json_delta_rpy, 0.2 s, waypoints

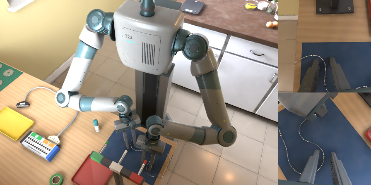R 411 69 30, 28 25 -93, 67 -74 0, 29. L 484 186 31, 35 2 -93, 5 -100 0, 29. Camera 875 309 1091, -59 -25 -77, -39 92 0

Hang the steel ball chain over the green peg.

{"right": {"position": {"x": -1.0, "y": -0.2, "z": -7.8}, "rotation": {"roll": 0.0, "pitch": -0.1, "yaw": 0.0}}, "left": {"position": {"x": -1.4, "y": 0.8, "z": -8.0}, "rotation": {"roll": -0.4, "pitch": -0.4, "yaw": 0.0}}}
